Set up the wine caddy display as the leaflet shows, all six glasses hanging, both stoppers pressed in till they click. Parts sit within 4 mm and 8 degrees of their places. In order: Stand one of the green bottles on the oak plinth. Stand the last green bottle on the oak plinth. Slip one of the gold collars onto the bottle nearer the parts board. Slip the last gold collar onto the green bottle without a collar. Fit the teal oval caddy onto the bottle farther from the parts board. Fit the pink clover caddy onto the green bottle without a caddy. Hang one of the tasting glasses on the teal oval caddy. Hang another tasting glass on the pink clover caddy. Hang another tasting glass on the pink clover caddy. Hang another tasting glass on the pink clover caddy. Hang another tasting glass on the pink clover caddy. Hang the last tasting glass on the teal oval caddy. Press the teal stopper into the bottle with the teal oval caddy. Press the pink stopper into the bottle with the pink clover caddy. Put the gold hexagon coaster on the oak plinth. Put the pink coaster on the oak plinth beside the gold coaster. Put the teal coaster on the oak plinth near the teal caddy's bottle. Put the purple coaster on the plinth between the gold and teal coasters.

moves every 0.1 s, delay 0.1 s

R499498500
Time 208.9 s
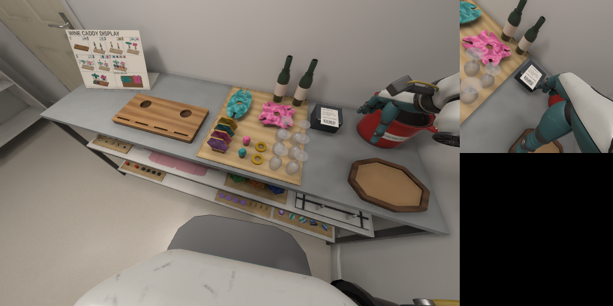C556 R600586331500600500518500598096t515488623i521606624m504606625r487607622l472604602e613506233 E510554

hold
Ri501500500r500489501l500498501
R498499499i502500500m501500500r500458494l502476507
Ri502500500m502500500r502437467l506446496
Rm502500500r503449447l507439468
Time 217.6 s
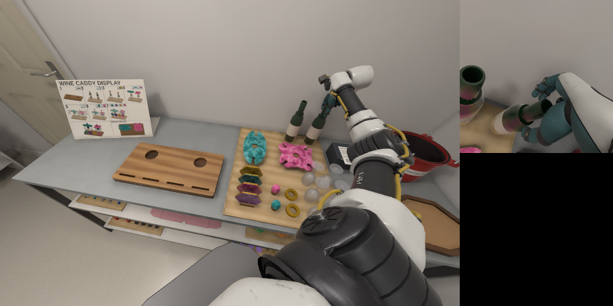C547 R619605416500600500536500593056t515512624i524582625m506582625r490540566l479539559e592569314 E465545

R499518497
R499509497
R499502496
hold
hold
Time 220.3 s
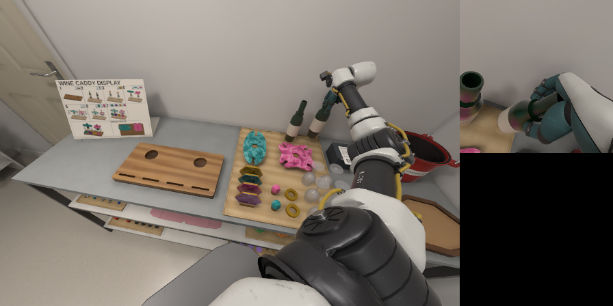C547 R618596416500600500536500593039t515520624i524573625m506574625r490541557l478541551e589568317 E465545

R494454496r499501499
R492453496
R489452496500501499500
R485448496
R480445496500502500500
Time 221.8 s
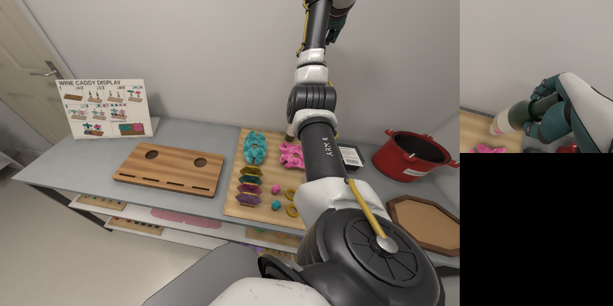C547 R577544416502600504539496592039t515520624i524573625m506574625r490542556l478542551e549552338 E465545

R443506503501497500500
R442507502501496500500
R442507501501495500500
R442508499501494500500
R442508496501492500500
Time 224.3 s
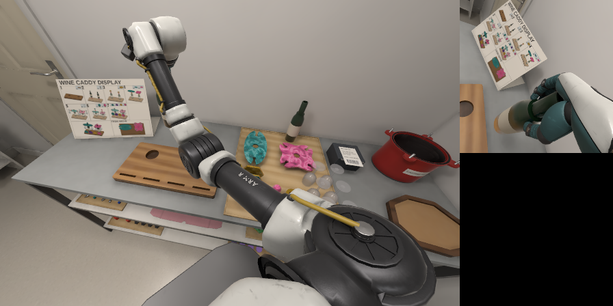C547 R438572393493599509432489573039t515520624i524573625m506574625r490542556l478542551e484577317 E465545

R457530480501486502500
R465537481501488502500
R473540483501491502500
R480541486501494501500
R484537489501495501500
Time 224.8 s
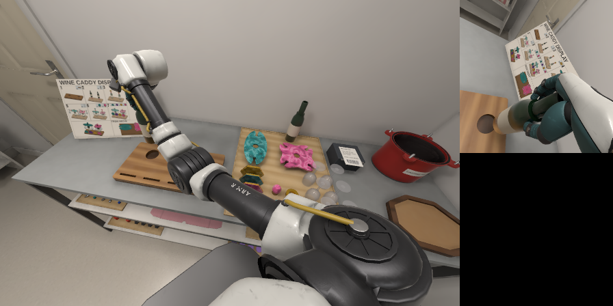C547 R418589384489599508418486555039t515520624i524573625m506574625r490542556l478542551e479583309 E465545

R489530492
R494523495500498500500
R497511497
R499503497
R500497498
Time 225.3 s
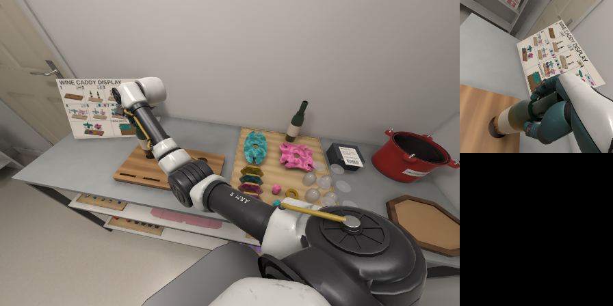C547 R413604381488599507415486551039t515520624i524573625m506574625r490542556l478542551e479589305 E465545

hold
hold
hold
hold
R500495498
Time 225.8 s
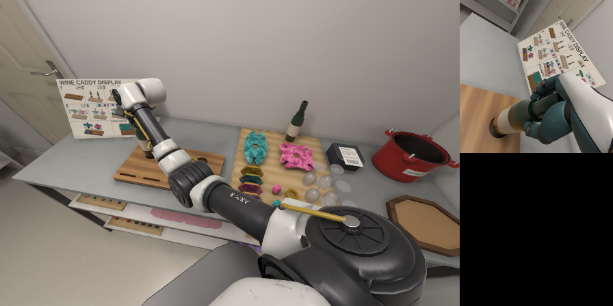C547 R413605381488599508415486551039t515520624i524573625m506574625r490542556l478542551e479589305 E465545

R500495497
hold
hold
hold
hold
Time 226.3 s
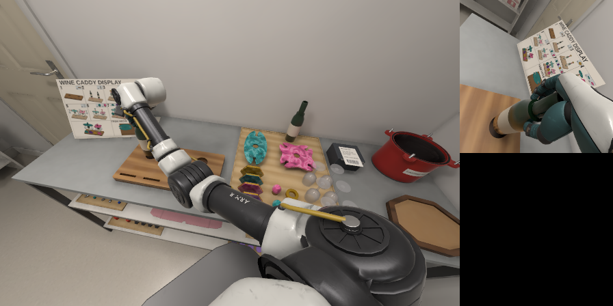C547 R413604381488599508415486551039t515520624i524573625m506574625r490542556l478542551e479589305 E465545

R500499497
R501501497
R501503496
R501503496
R502503496
R503502496
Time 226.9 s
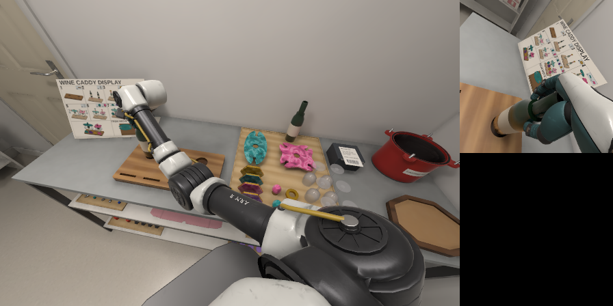C547 R413606380488599508415486551039t515520624i524573625m506574625r490542556l478542551e479591304 E465545

R503501496
R503500496
R502500497
R499501499499500499500
R497501501499500497500
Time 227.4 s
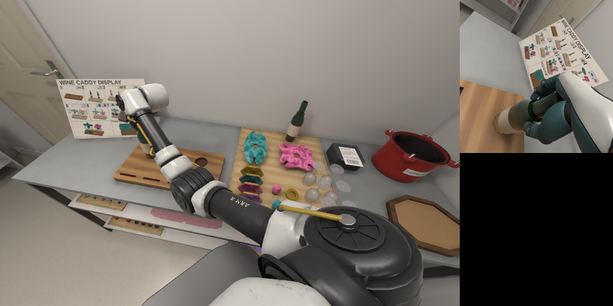C547 R414608379488599508415486551039t515520624i524573625m506574625r490542556l478542551e480593303 E465545

R495501501498500497500
R495500501498500497500
R495500501498500497500
R495500502499500497500
R495499502499500497500
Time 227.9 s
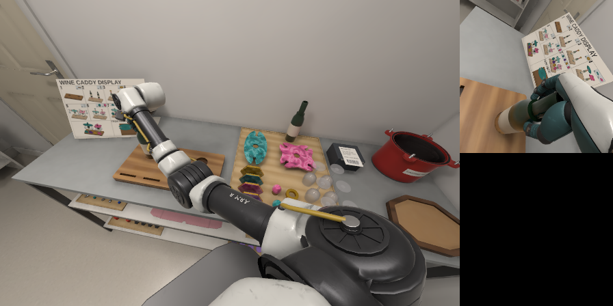C547 R412610380492600504414491551039t515520624i524573625m506574625r490542556l478542551e479589305 E465545

R495499501499500497500
R495499501499500497500
R495501501499500498500
R496501501499500498500
R497502500
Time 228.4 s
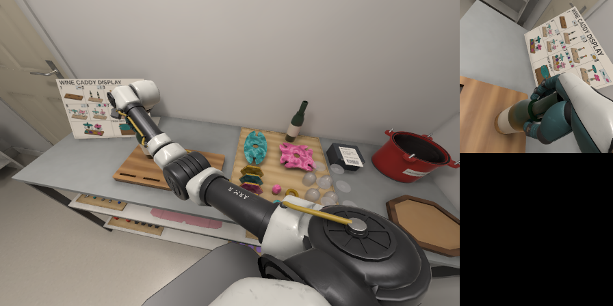C547 R410611382497600502414497551039t515520624i524573625m506574625r490542556l478542551e477582307 E465545

hold
hold
hold
hold
R500497499
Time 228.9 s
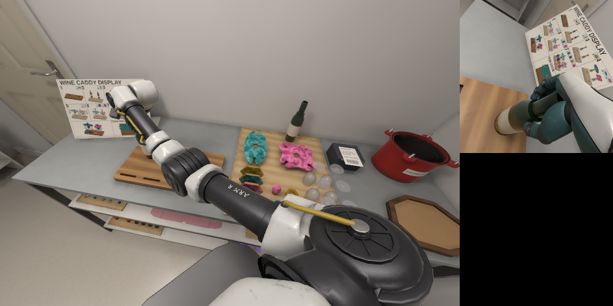C547 R409612383498600502414498551039t515520624i524573625m506574625r490542556l478542551e476580308 E465545

hold
hold
R500498498
R500497498
hold
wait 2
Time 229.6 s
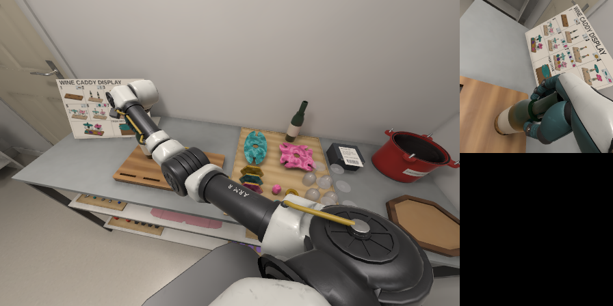C547 R409612383498600502414498551040t515519624i524574625m506574626r490542556l478542551e477580308 E465545

hold
R500498498t501512498i500494499m499494499
Rt499500500i500499500m500499500
Rt500498500i500502500m500502500
Rt500496500i500504500m501504500
Rt500492500i500509500m500509500r500499502l500499501
Rt500493500r501497503l501497503
Rt500496500i500504500m500504500r500499506l501498505
Rr500499504
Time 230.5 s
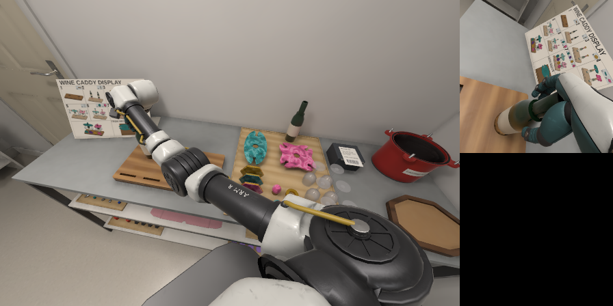C547 R409612383498600502414498551057t515511624i524582625m506583626r490540558l478539553e476580308 E465545

Rr500500503l500500502
Rr500500502l500500502
Rt500501500r500500502
Rr500500502
Rr500500502l501500502
R500497499r500500502
R500490498r500500502
R500481498l500500501
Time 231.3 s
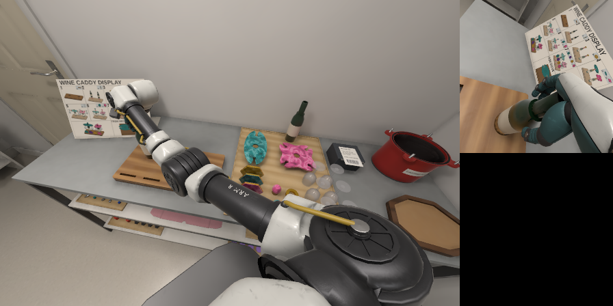C547 R409612383498600501414498551056t515511624i524582625m506583626r490540565l479539559e476580308 E465545

R500473498500500500500
R500469498
R500464498
R501461498
R507463500500502500500
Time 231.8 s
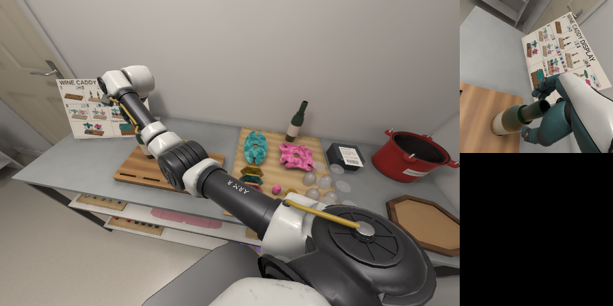C547 R409599383498600501414498551056t515511624i524582625m506583626r490540566l479539559e475575310 E465545

R515468502500505500500
R530474506500509499500
R543479509500512499500
R552486511499514500500
R555490511499515500500
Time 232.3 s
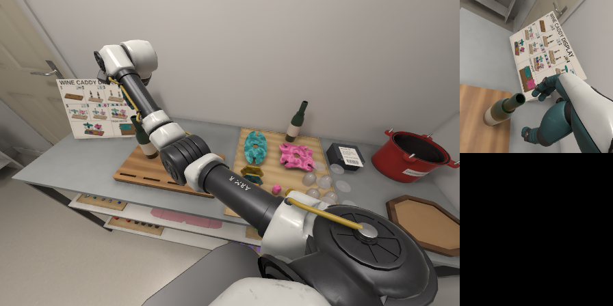C547 R422584386499600502421498562056t515511624i524582625m506583626r490540566l479539559e479576313 E465545

R556494512499515499500
R556496512500514499500
R557498511500513499500
R557499511500512499500
R556499511499511499500
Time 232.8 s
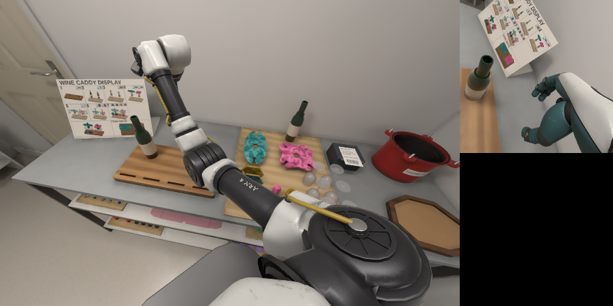C547 R448582391499600501437498578056t515511624i524582625m506583626r490540566l479539559e488585317 E465545

R556499511499511500500
R556500510500511500500
R556500510500510499500
R556501510500510499500
R556500511500511500500
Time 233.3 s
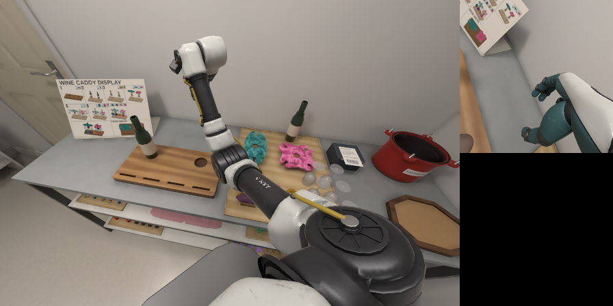C547 R479583397500600501454499589056t515511624i524582625m506583626r490540566l479539559e509592325 E465545

R557500511500511500500
R557500511499510500500
R556501510499510500500
R556501510500511499500
R556501510500511499500
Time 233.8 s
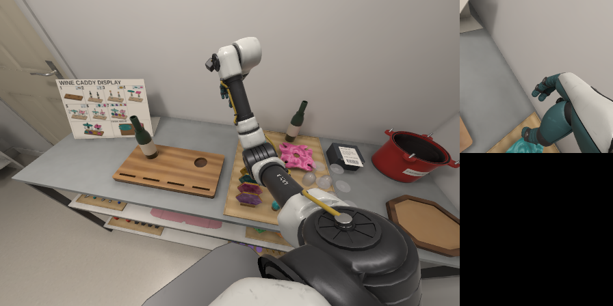C547 R507585403500600500471500596056t515511624i524582625m506583626r490540566l479539559e534594329 E465545

R556500511500510500500
R556500511500509500500
R557501510500509500500
R557501510500508500500
R556501510500507500500
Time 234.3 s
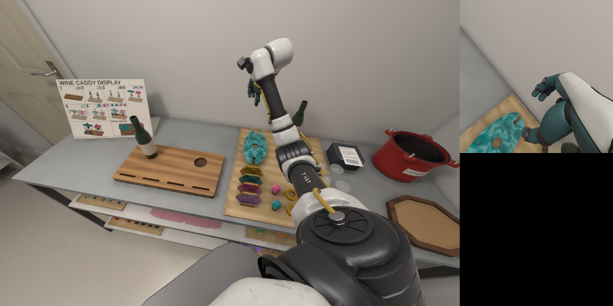C547 R532586408500600500486500599056t515511624i524582625m506583626r490540566l479539559e554591328 E465545

R556500511500506500500
R556501511501505500500
R556501510501504500500
R557501510500504500500
R555500510500503500500
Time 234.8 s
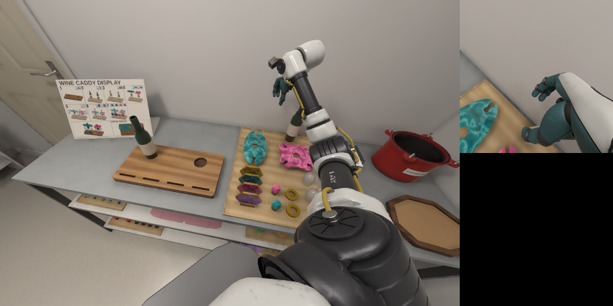C547 R561587414500600500496500600056t515511624i524582625m506583626r490540566l479539559e576581323 E465545

R552500510500503499500
R547500508501502499500
R540500507501502500500
R532500505
R523499503
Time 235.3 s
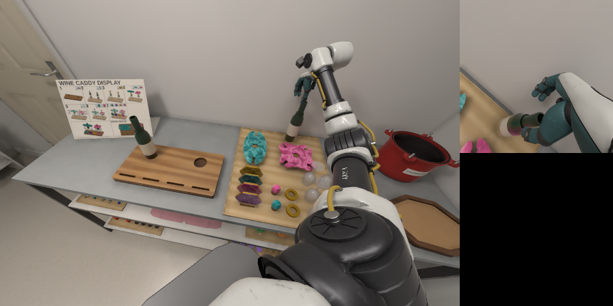C547 R587589420499600499501501600056t515511624i524582625m506583626r490540566l479539559e580573323 E465545

R513499501500501499500
hold
hold
hold
hold
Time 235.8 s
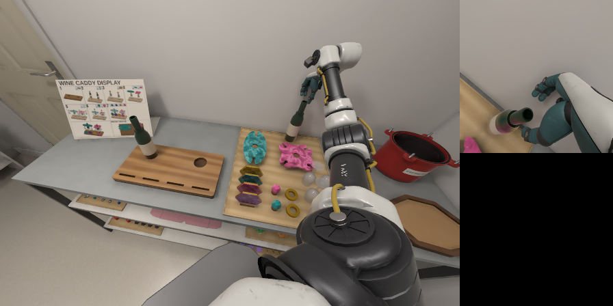C547 R592589421500600499502501600056t515511624i524582625m506583626r490540566l479539559e578572324 E465545

hold
R499498497
R499498496
hold
hold
hold
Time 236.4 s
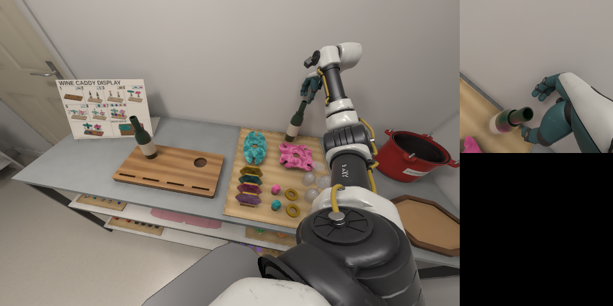C547 R592589420500600499502501600056t515511624i524582625m506583626r490540566l479539559e579572324 E465545

R499509498
R498521498501500500500
R499532497
R500534497
R499534497
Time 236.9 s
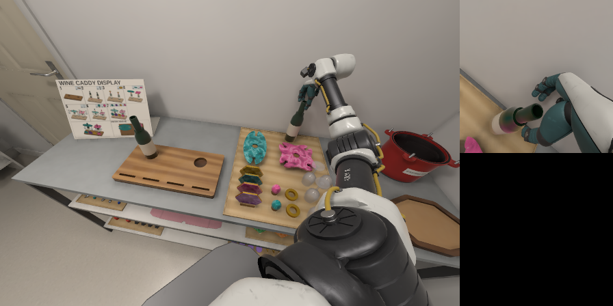C547 R592598420500600500502500600056t515511624i524582625m506583626r490540566l479539559e583574320 E465545

R499531498501499500500
R499524498
R500516498
R499507498
R499502497
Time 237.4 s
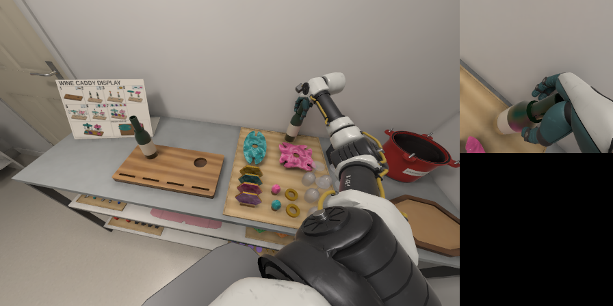C547 R592612420500600500501500600056t515511624i524582625m506583626r490540566l479539559e586578317 E465545

hold
hold
hold
Rt500512500i500488500m500488500
hold
Rt500511500i500488500m500487500
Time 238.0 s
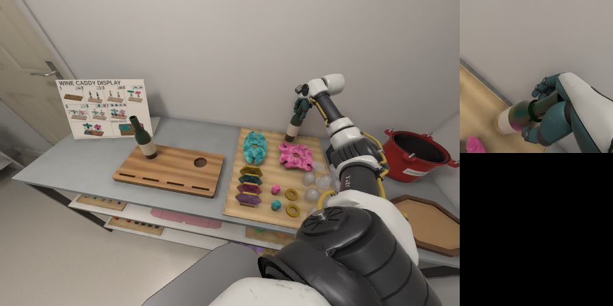C547 R592612420500600501501499600052t515513624i524580626m506580626r490540566l479539559e586578316 E465545

Rt501503499i499499499m500498499
Rt501513497i499496498m500495497r500500498l500500498
Rt502523495i498492498m499491496r500500497l501500497
Rt502524494i499489498m499489496
Rt502525494i499487498m500487496r500500497l501501497
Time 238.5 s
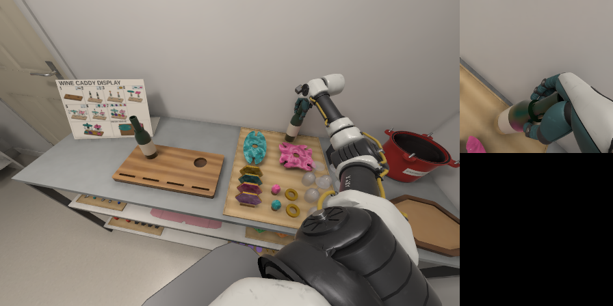C547 R592612420500600500501500600040t515519624i524573625m506574625r490540564l479539558e586578316 E465545

Rr500500497
Rl500500498
Rr500500497l500500498
R499497498
R499491498r500501497l500501498
